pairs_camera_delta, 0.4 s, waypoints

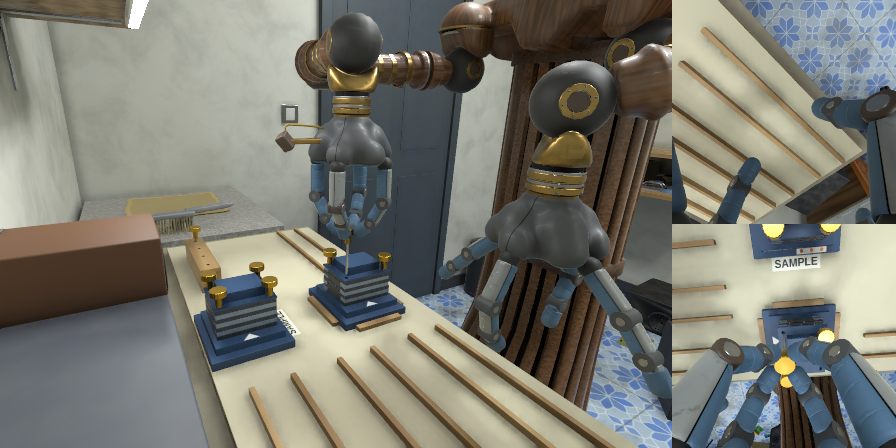R 20 3 645, -2 95 31, 35 -28 89, 19, tips 0 -18 179, 19 0 180, 0 21 179, -19 0 179. L 250 135 501, -2 95 31, 87 -13 47, 88, tips 0 54 179, 146 0 158, 0 -54 179, -146 0 157. Camera 391, 2 -95 -31

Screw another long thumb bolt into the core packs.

R: position x=+1 y=+3 z=-1 rotation rx=+0.5 ry=+0.1 rz=+0.0 grip=-15 thumb thumb_x=+0 thumb_y=+12 thumb_z=-7 index index_x=-19 index_y=+0 index_z=-11 middle middle_x=+2 middle_y=-19 middle_z=-10 ring ring_x=+17 ring_y=+2 ring_z=-9 | L: position x=+0 y=+0 z=+0 grip=-1 thumb thumb_x=+0 thumb_y=+1 thumb_z=+0 index index_x=+1 index_y=+0 index_z=+0 middle middle_x=+0 middle_y=+0 middle_z=+0 ring ring_x=+0 ring_y=+0 ring_z=+1
